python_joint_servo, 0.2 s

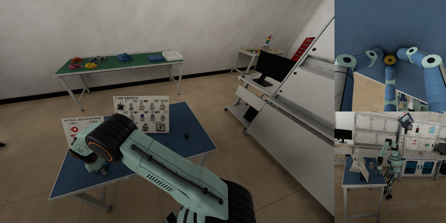R joints -34 55 75 -6 44 141, 484 347 16, 0 0 -100, -22 -97 0, 28, tips 0 -22 147, 19 11 147, -19 11 147. Torso joints 290. Base. Camera 41 164 748, 61 -41 -68, -56 -83 0
arm.servo_j([-0.600, 0.955, 1.315, -0.105, 0.773, 2.469])
arm.gripper.move(0.028)
arm.move_thumb(0.000, -0.022, 0.147)
arm.move_index(0.019, 0.011, 0.147)
arm.move_middle(-0.019, 0.011, 0.147)
torso.move(0.290)
base.move(0.000, 0.000, 0.000)

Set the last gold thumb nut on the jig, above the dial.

arm.servo_j([-0.600, 0.959, 1.315, -0.106, 0.769, 2.469])
